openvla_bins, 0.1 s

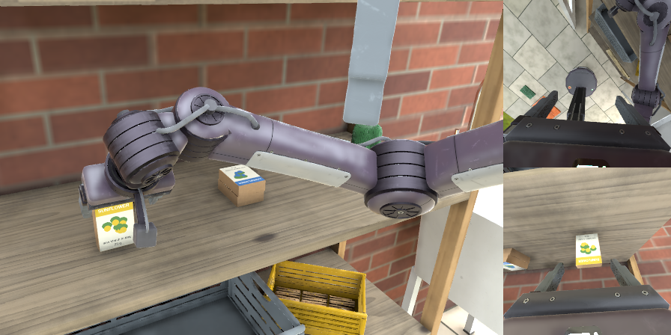R -199 54 674, -37 37 85, -88 17 -45, 88. L 83 -62 320, -4 91 42, 26 -40 88, 110. Camera 450, 4 -90 -43

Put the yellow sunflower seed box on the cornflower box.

125 131 135 128 128 128 205 128 128 128 128 128 128 255
